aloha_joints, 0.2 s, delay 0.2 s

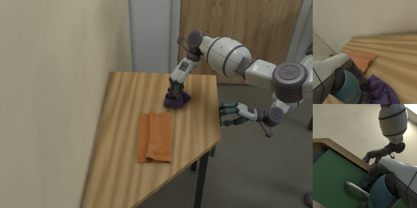R joints 41 34 -61 95 -82 -59 115, 697 -108 690, 88 -1 -47, 47 -1 88, 40, tips 21 28 153, 30 88 155, 6 88 154. L joints 100 -9 -83 42 36 -96 108, 907 -123 842, 2 2 -100, -54 -84 -3, 5, tips 21 -41 155, 30 -68 156, 6 -65 156. Torso joints 446. Base. Camera 946 1125 2010, 3 -71 -71, -100 -5 0
[1.743, -0.155, -1.456, 0.729, 0.620, -1.676, 1.893, 0.04, 0.021, -0.041, 0.155, 0.030, -0.068, 0.156, 0.006, -0.065, 0.156, 0.707, 0.587, -1.066, 1.653, -1.427, -1.036, 2.015, 0.34, 0.021, 0.028, 0.153, 0.030, 0.088, 0.155, 0.006, 0.088, 0.154, 0.446, 0.000, 0.000, 0.000]

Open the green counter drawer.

[1.745, -0.214, -1.473, 0.700, 0.635, -1.694, 1.921, 0.00, 0.024, -0.075, 0.142, 0.029, -0.046, 0.147, 0.007, -0.055, 0.150, 0.708, 0.584, -1.065, 1.648, -1.424, -1.035, 2.015, 0.36, 0.021, 0.028, 0.153, 0.031, 0.095, 0.156, 0.006, 0.089, 0.154, 0.448, 0.000, 0.000, 0.000]
